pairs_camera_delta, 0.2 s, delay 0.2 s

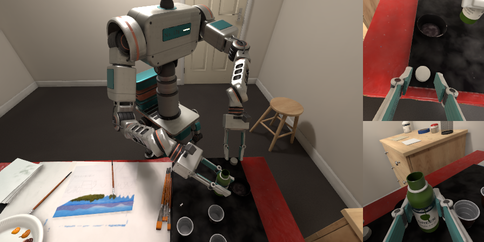R 147 211 545, 85 53 -8, -43 59 -68, 39. L 228 151 715, -3 100 5, -100 -4 5, 47. Camera 643, 0 -75 -66

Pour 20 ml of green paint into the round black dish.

R: position x=+28 y=+8 z=+0 rotation rx=-11.4 ry=-6.7 rz=+1.3 grip=-7 | L: position x=+3 y=-60 z=+1 rotation rx=+0.1 ry=+0.0 rz=+0.0
